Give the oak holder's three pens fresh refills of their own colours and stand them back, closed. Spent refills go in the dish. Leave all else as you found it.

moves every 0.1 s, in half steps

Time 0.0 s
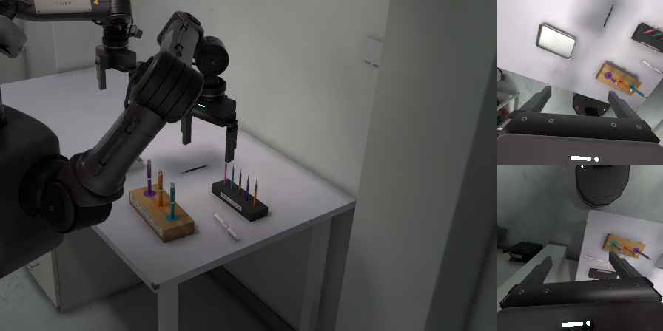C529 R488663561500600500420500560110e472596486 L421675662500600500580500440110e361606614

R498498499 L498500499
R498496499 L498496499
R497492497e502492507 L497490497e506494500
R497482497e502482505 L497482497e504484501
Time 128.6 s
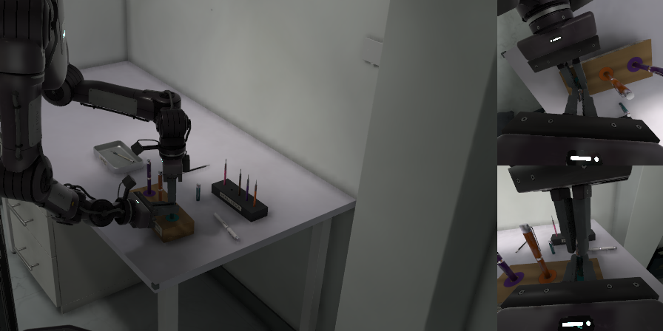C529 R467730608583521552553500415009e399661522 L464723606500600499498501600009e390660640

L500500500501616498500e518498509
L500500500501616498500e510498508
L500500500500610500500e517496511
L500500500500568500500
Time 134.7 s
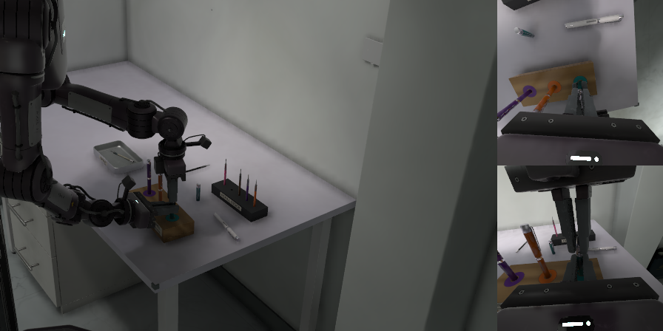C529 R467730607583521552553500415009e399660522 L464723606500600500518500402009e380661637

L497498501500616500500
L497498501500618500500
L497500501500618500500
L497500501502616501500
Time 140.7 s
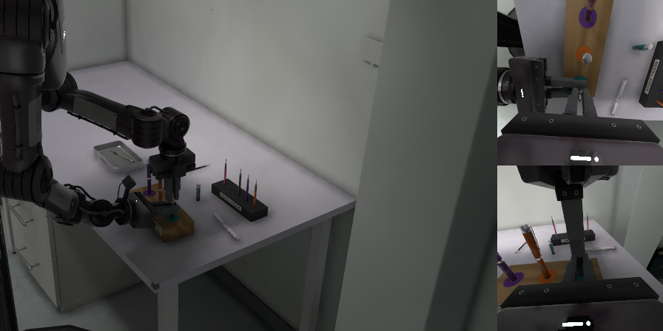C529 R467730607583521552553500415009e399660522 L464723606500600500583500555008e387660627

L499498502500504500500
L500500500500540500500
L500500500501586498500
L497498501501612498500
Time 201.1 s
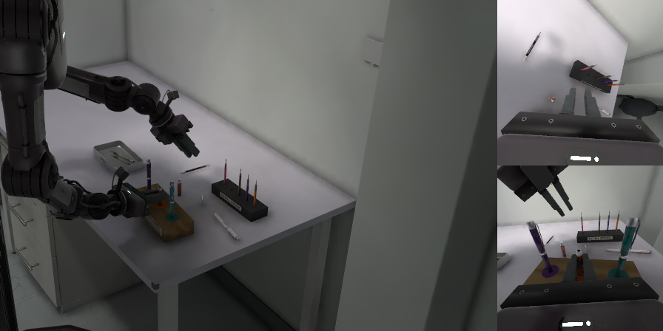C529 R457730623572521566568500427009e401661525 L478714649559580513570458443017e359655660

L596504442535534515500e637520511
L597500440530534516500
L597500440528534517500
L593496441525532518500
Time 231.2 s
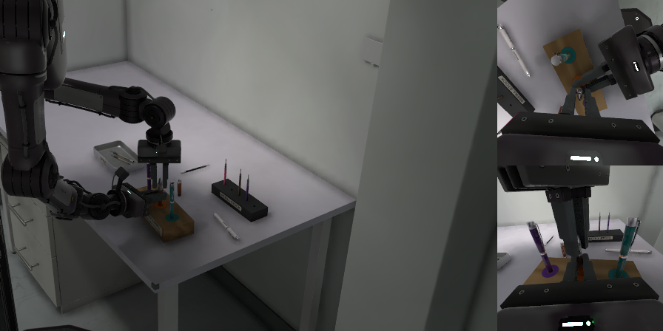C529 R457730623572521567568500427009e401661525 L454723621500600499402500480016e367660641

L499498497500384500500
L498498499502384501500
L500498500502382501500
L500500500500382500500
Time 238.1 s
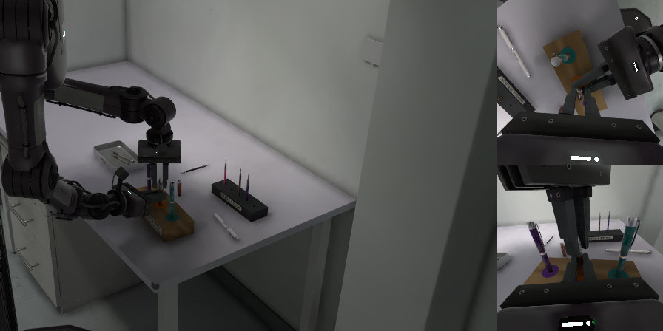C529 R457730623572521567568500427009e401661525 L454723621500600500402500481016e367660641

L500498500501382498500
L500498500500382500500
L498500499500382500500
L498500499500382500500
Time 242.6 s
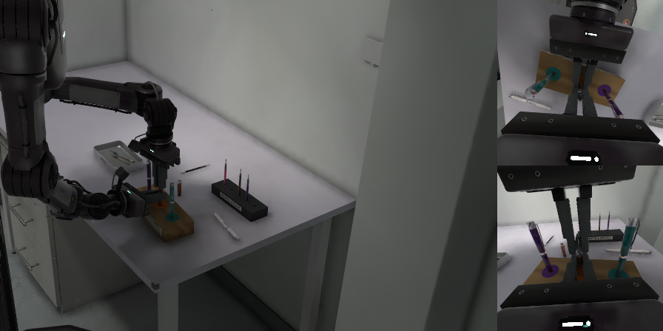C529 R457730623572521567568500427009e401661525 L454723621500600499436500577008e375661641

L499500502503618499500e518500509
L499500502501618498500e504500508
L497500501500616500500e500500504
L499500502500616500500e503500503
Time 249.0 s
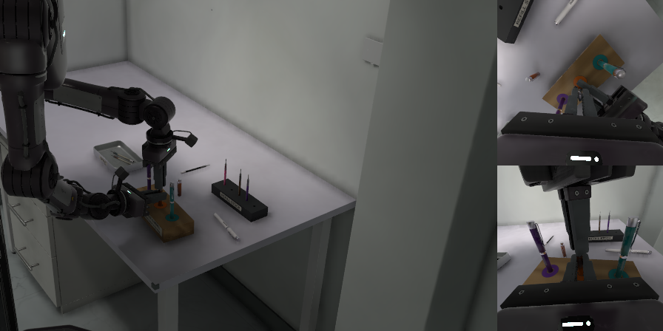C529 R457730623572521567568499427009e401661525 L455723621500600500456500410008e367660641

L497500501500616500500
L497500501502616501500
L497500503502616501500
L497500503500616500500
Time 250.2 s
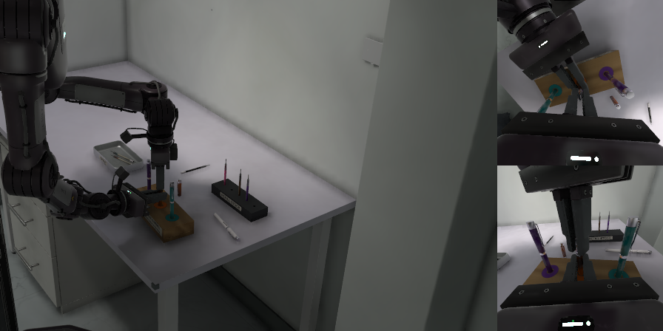C529 R457730623572521566568499427009e401661525 L455723621500600500498500600009e377661642

L497500501501618498500e503502503
L499500502500610500500e509500504
L500500500502568501500
hold
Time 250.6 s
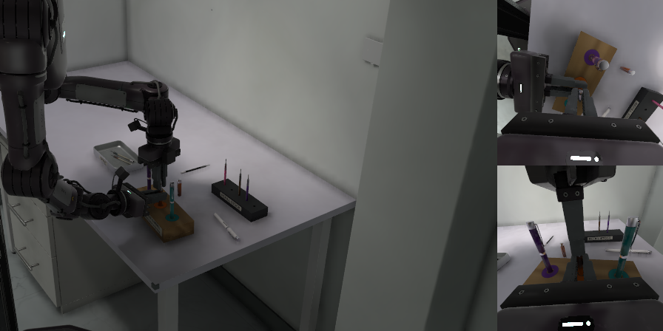C529 R457730623572521566568500427009e401661525 L454723621500600500566500575009e378661643

L500500500500504500500
hold
hold
L501500498500498500517
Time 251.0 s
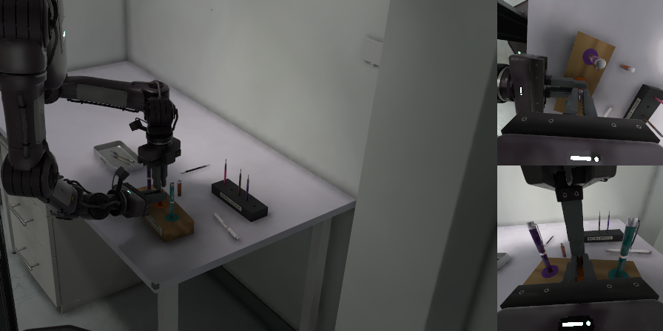C529 R457730623572521566568500427009e401661525 L454723621500600500567500574008e379661643

hold
hold
hold
L498498499
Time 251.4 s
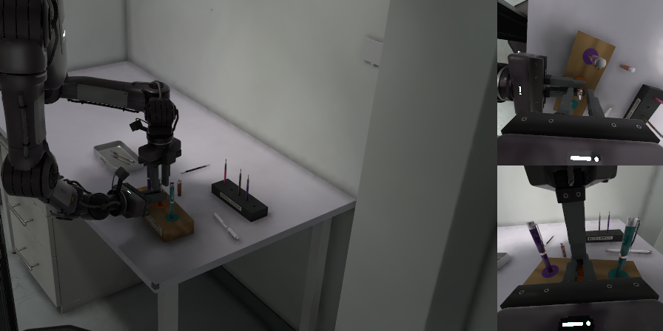C529 R457730623572521567568500427009e401661525 L455724621500600500567501574025e379661643

hold
L499498497501498498500
L499492497501492498500
L500482500500482500500
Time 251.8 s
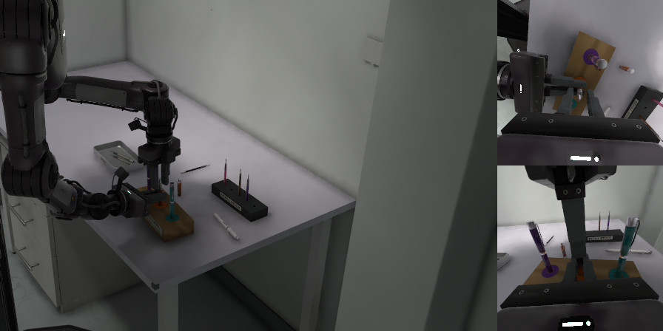C529 R457730623572521567568500427009e401661525 L454722621500600500564500577025e378661643

L501468498500468500500
L500460500503454499500
L505456508507442494500
L512460519508432490500
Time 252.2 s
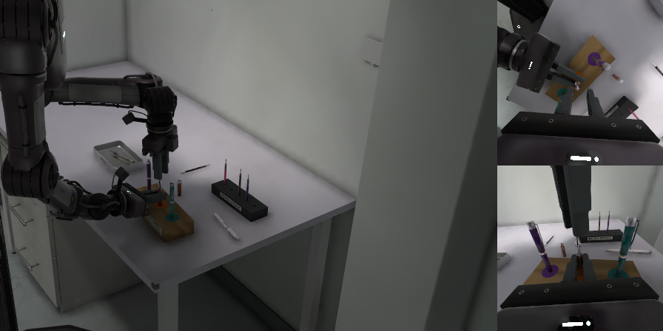C529 R457730623572521567568500427009e401661525 L456714622503600503530496595025e375660632

L521474536508426490500
L527492548506422489500
L528510555503422493500
L526528561497424497500
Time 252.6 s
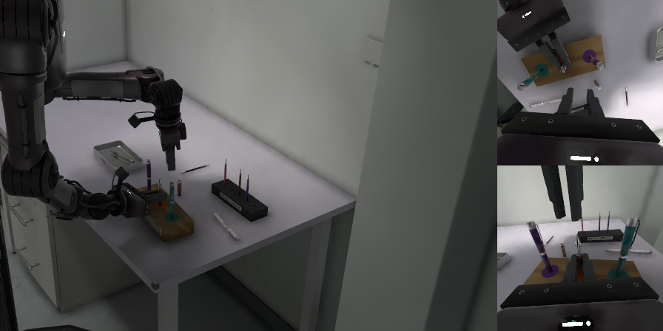C529 R457730623572521567568500427009e401661525 L462714633505600508472493596025e375661640

L520542565494428500500
L514554565494432500500
L511560557492438499500
L505560549491448501500
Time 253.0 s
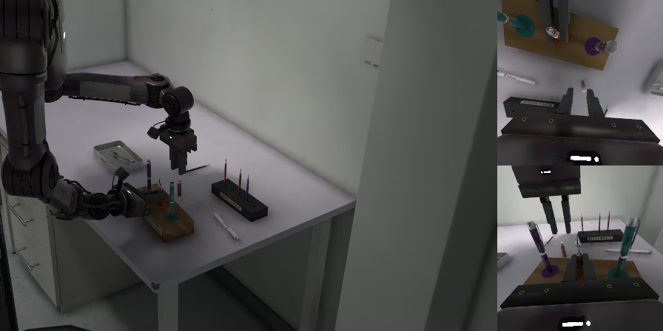C529 R457730623572521567568500427009e401661525 L465726647501600504429498571025e378660645

L501548530491464501500
L499532515494478500500e503502499
L499516504498488499500e499502497
hold
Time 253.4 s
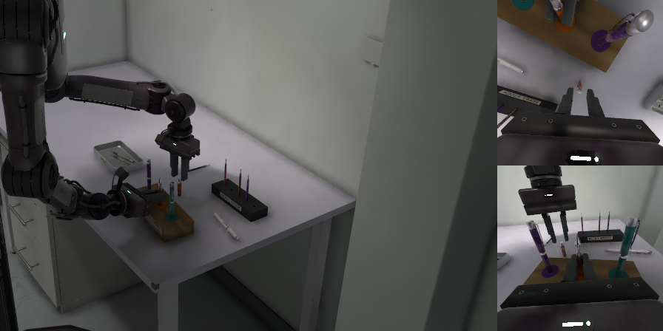C529 R457730623572521567568500427009e401661525 L465733651500600500419500559025e380661645

hold
L498498499
hold
L498504499
L499512497500502500500
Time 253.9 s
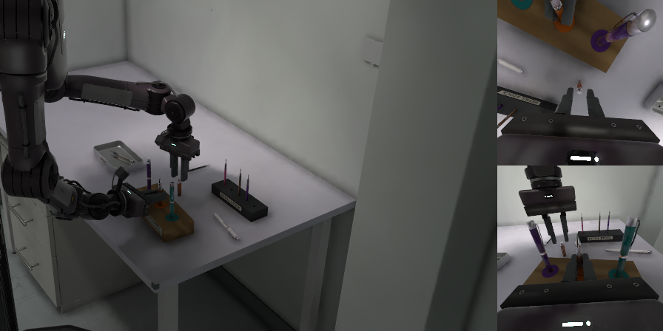C529 R457730623572521567568500427009e401661525 L465734651500600500419500559025e379661645

L499522497
L500530500
L500534500
L499534497
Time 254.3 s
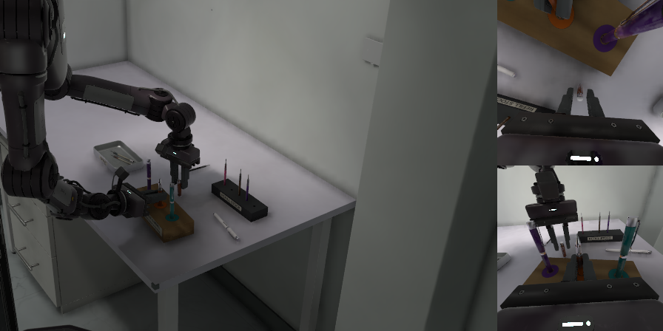C529 R457730623572521567568500427009e401661525 L465741650500600500420500560025e381660649

L498526499
L498516499501500498475
L499506497
hold
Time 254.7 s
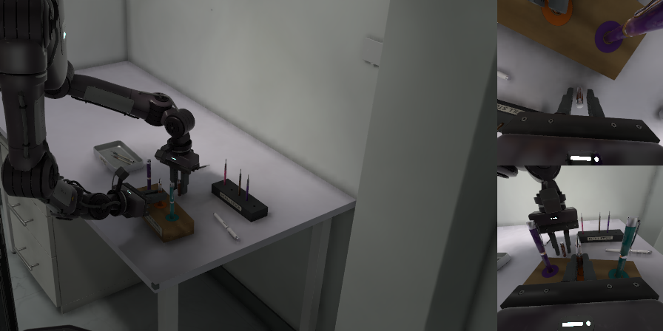C529 R457730623572521567568500427009e401661525 L465744650500600500420500560025e382660651

hold
hold
hold
hold
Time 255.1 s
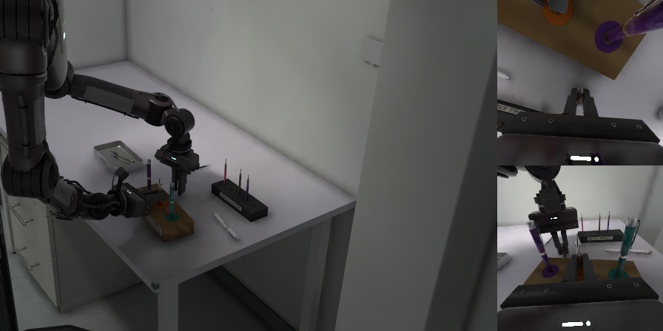C529 R457730623572521567568500427009e401661525 L465744650500600500420500560011e382660651

L499490497
L500478496501496498500
L500456489501488496500
L501436481502480494500
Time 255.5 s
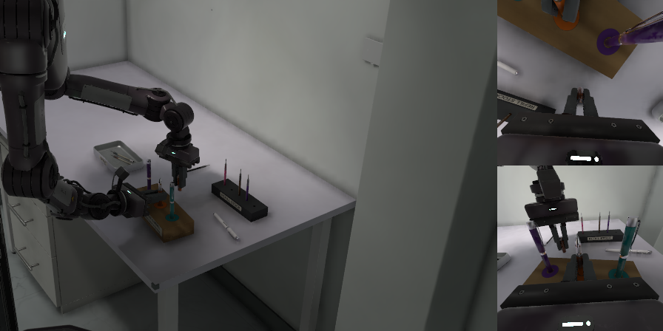C529 R457730623572521567568500427009e401661525 L466737649503600501416502555011e379660649

L500418466502472490500
L498410454504464491500
L491410443504458495500
L483416438503454497500
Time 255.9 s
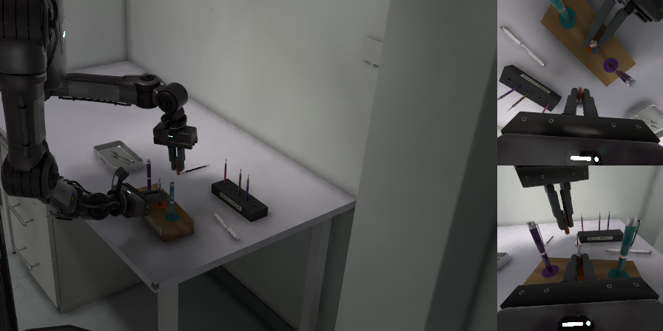C529 R457730623572521567568500427009e401661525 L465718639508600505404506529011e372660643

L472428432502448501500
L464442431499446502500
L461466438494444504500
L464490448489446507500
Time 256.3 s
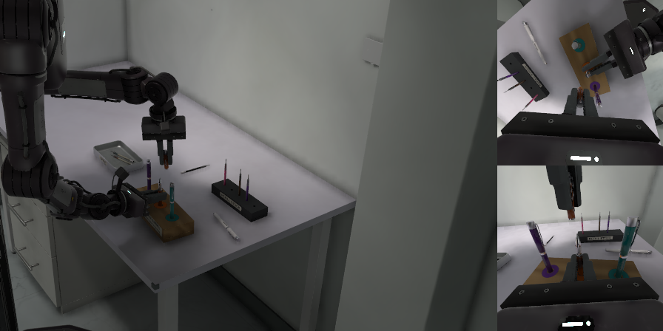C529 R457730623572521567568500427009e401661525 L457708625504600505401504487011e368660643

L474504462489458507500
L482510478492472505500
L491508490495486502500
hold
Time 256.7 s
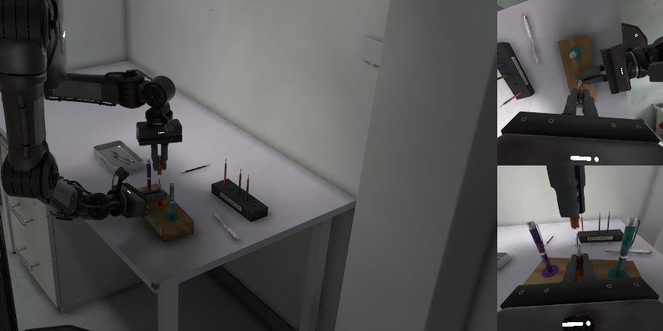C529 R457730623572521567568500427009e401661525 L454709621500600500405500469011e366660639

L498500499
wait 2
L498504499
L498512499
L499520497
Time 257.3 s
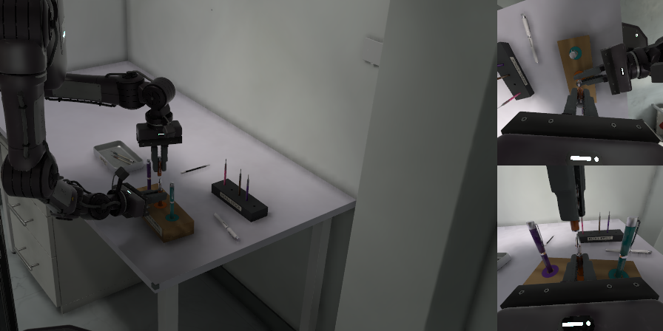C529 R457730623572521567568500427009e401661525 L454711621500600500405500470011e366660639

L499528497
L498532499
L498530499
L498526499
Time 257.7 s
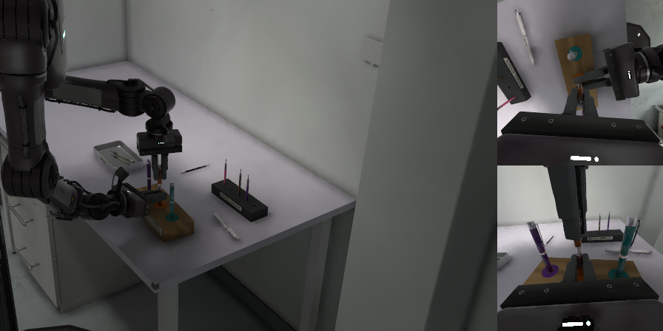C529 R457730623572521567568500427009e401661525 L454717621500600500405500470011e366660640

L498520499
L498516499
L498514499
L498512499
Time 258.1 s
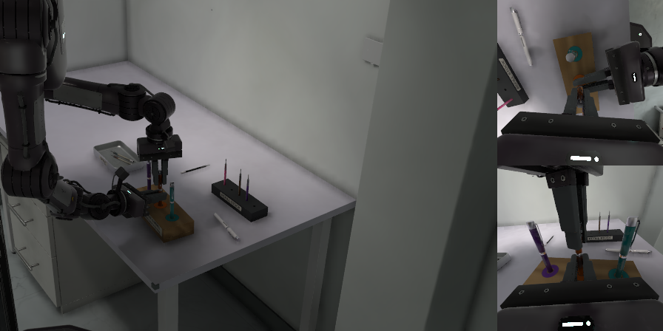C529 R457730623571521567568500427009e401661525 L455721621500600500405500470011e366660641

L496514499
hold
hold
L496504499
L496494500
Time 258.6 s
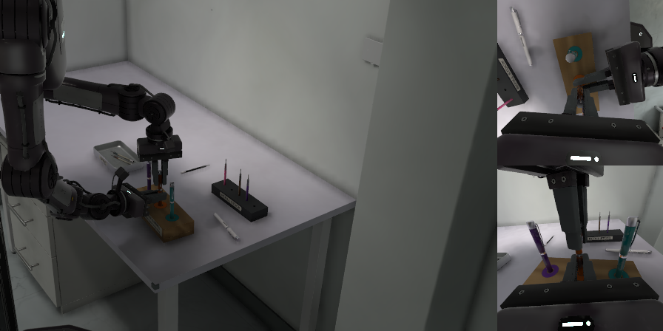C529 R457730623572521567568500427009e401661525 L455721621500600500405500470011e367660641

L496492499
L496492499
L496494499
hold
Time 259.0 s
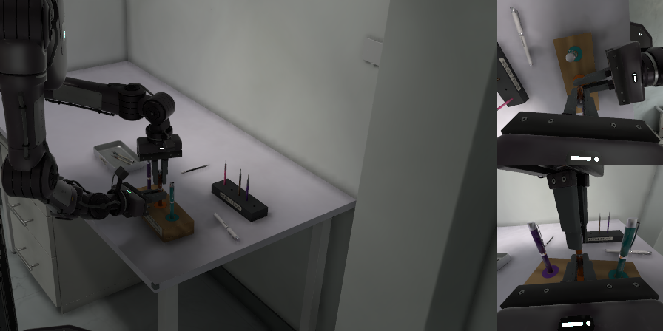C529 R457730623572521567568499427009e401661525 L454720621500600500405500470011e366660641

L498498499500500500500
hold
L498498499
hold
L498498499
hold
hold
L498498499
R500500500500500500521 L498498499500500500517
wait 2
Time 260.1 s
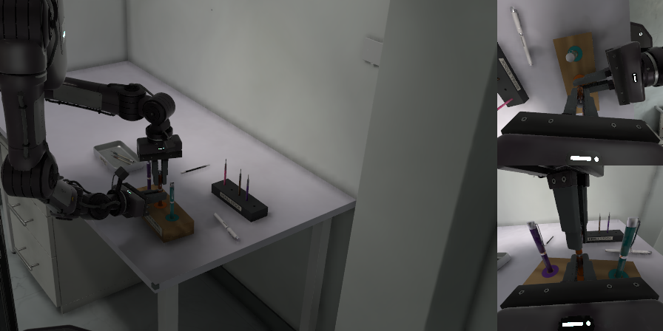C529 R457730623572521567568499427009e401661525 L455721621500600500405500470011e366660641

hold
hold
hold
hold
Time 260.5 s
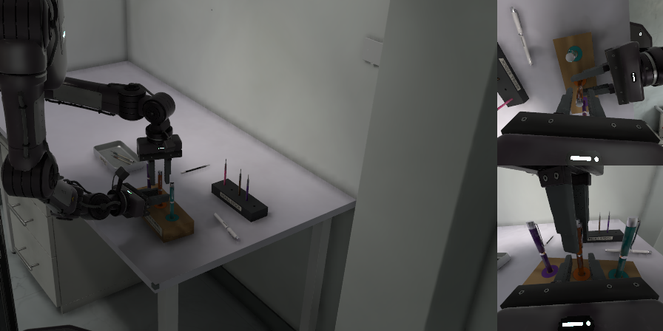C529 R457730623572521567568500427030e401661525 L454720621500600500405500470028e366660641

R495498496 L498492499
R489496489 L498478499
R477494481502500501500 L496462500500498500500
R467490475502498501500 L492446504502496501500
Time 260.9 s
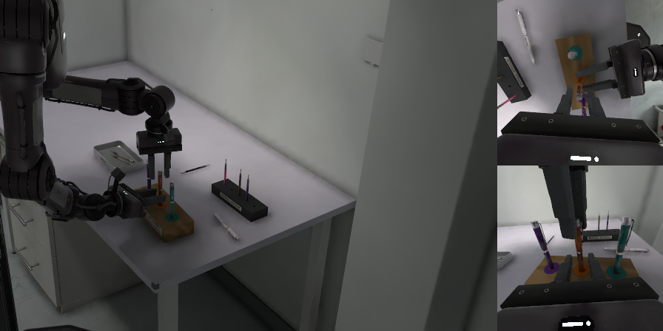C529 R454730620571521567568500427030e400661522 L454714621500600500405500469028e366660640

R453486476504492501500 L486440514502490501500
R442484483505488504500 L477444532500484500500
R435486497503484503500 L470460546500478500500
R437488513501480498500 L464482555500474500500
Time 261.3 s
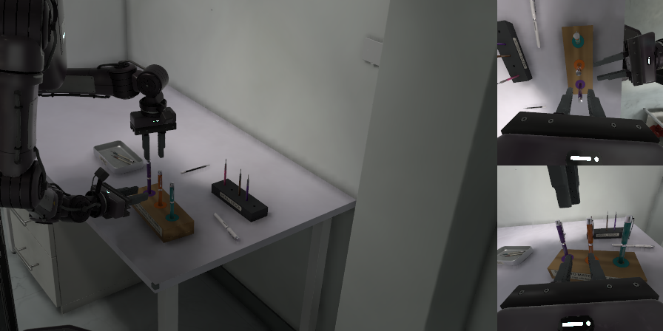C529 R441727618564521574575503434030e399659513 L449704629500600500410500456028e361658639

R452494520499480497500 L469502548500476500500
R471498521497484497500 L479512533500484500500
R486500514497490497500 L489510517500492500500
L496504505
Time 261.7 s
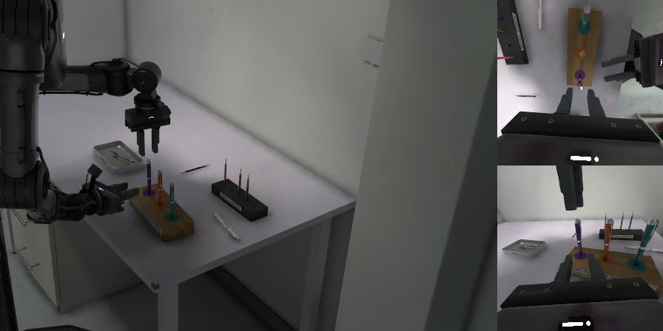C529 R436726622557521580582500442030e401659512 L445706636500600500415500447028e355657637

L498500499502498501500
R498498499
hold
hold
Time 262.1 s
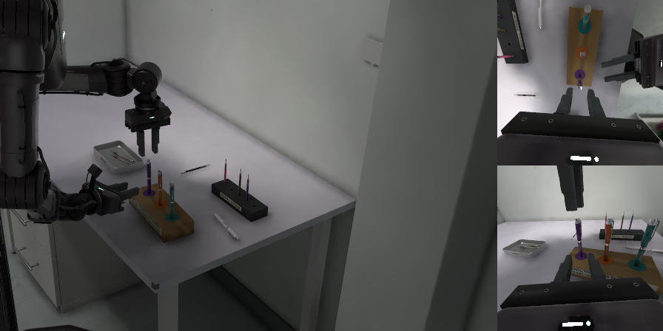C529 R436726622556521580582501442030e401659512 L445706635500600500416500446028e355657638

R502502505 L498504499
R508504514 L498512499
R516504525 L498526499
R523506536 L497538501
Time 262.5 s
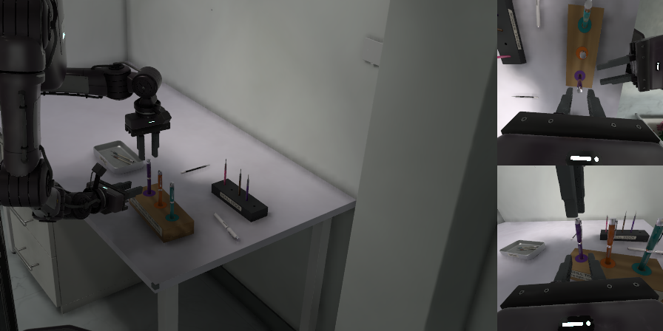C529 R438727626556521580582501442030e401660515 L445710635500600501416500446028e355657638

R527510542 L497544501
R527510542 L498546499
R525508537499500497500 L498538499
R520508531 L498526499
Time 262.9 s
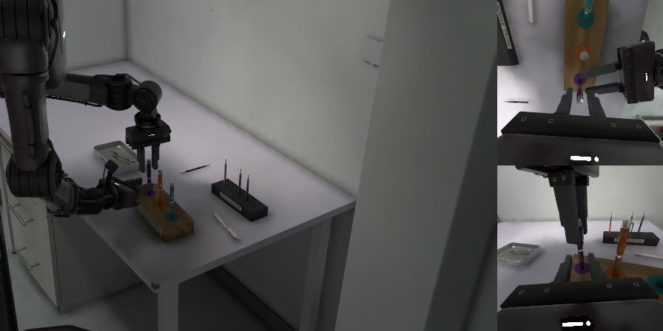C529 R444730635557520580582499442030e403661525 L445719636500600500416500446028e355657639

R517506523 L499514497
R511504515
R505502508
hold
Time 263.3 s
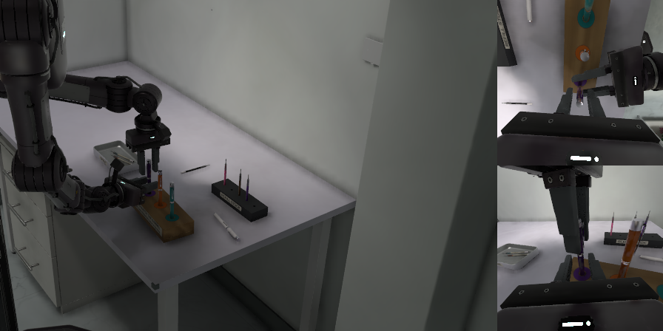C529 R447730638557521580582499442030e404661530 L445721636500600500416500446028e355657639

hold
R499498497500500500469 L498498499500500500472
hold
hold
L499500497
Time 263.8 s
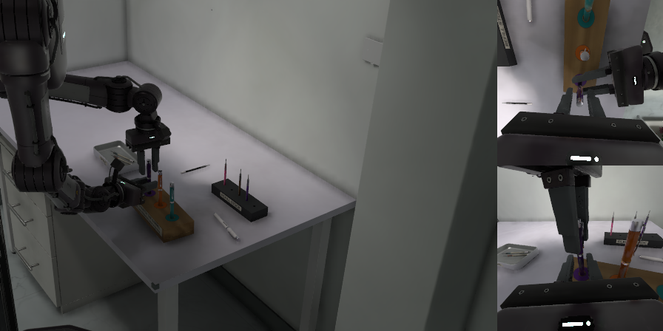C529 R447730638557521580582499442017e404661530 L445721636500600500416500446027e355657639

hold
hold
L498498499
L498494499
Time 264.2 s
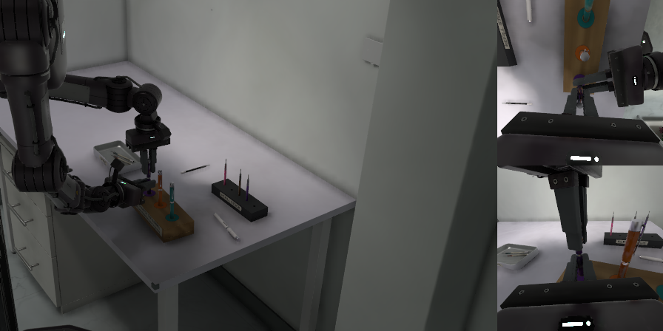C529 R447730638557521580581499442009e404661530 L445721636500600500416500446011e355657639

L498490499
L499484497
L499476497
R496506499499500502500 L498464499
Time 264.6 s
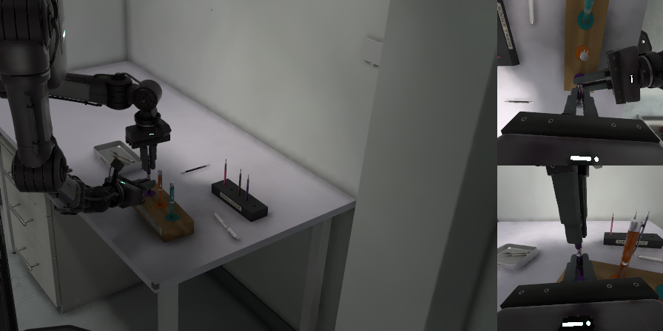C529 R447730638557521580581499442009e404661530 L445717636500600500416500446011e355657639

L498462499
L499464497
L498466499
L498472499
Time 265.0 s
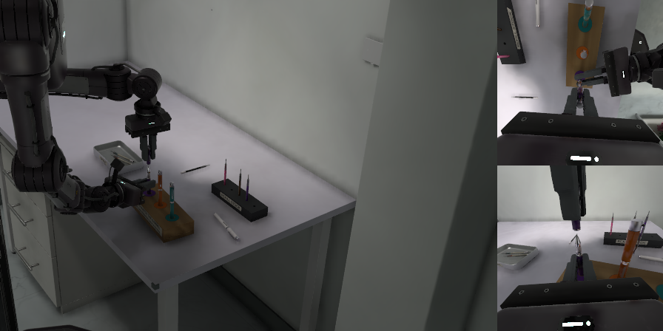C529 R447730638557521580581499442009e404661530 L445709636500600500416500446011e355657638

L498480499
hold
hold
L500500500500502500500
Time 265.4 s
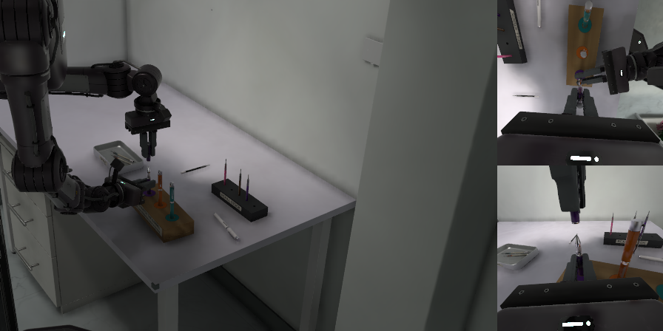C529 R447730638557521579581499442009e404661530 L445708636500600500416500446011e355657638

L509502505505506498500
L521504512511512493500
L540504524519522488500
L558502533526528486500
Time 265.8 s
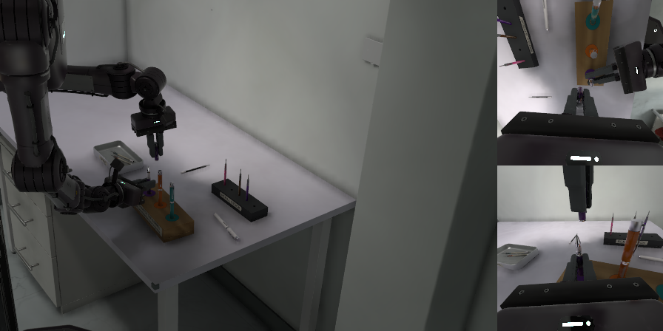C529 R447730638557521580581499442009e404661530 L452709640507599511410511458011e358657647

L576502543526528488500
L585504547518524492500
L580514543504510495500
L566530540493496497500
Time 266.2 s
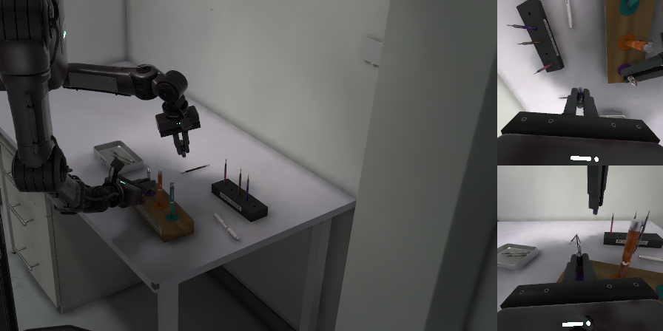C529 R447730638557521579581499442009e404661530 L470712650513597519406518471011e372658656

L537554531484496503500
L509574521480506507500
L481584510483524511500
L467586503489540513500
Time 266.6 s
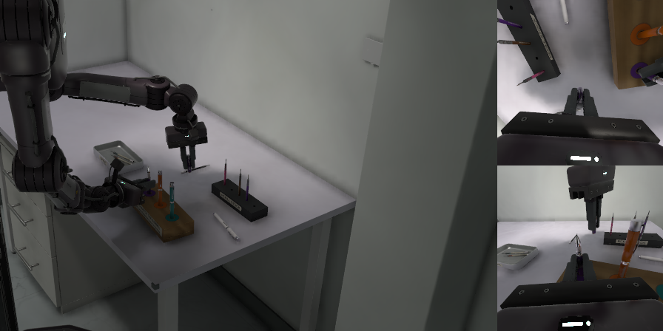C529 R447730638557521580581499442009e404661530 L471728654507600506402508480011e378661646

L466578500491542514500
L475562499493536512500
L484548496495524507500
L493534497499512504500
